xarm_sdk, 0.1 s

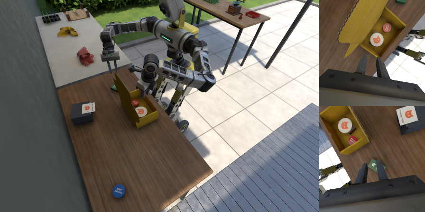R 482 -98 189, 17 36 -92, 89 -46 -1, 26. L 489 253 255, 7 -18 -98, -97 -25 -3, 26. Base. Camera 818 733 853, -43 -48 -77, -76 65 2
right.set_servo_cartesian([482.3, -98.5, 189.1, -179.4, -23.6, 62.7])
right.set_gripper_position(198)
left.set_servo_cartesian([488.5, 253.2, 255.5, -178.5, -11.3, -75.7])
left.set_gripper_position(201)
base.move(0.0, 0.0, 0.0)

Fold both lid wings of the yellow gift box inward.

right.set_servo_cartesian([500.3, -75.6, 202.1, -179.5, -24.1, 71.7])
left.set_servo_cartesian([530.8, 279.6, 261.6, -178.4, -9.2, -83.8])
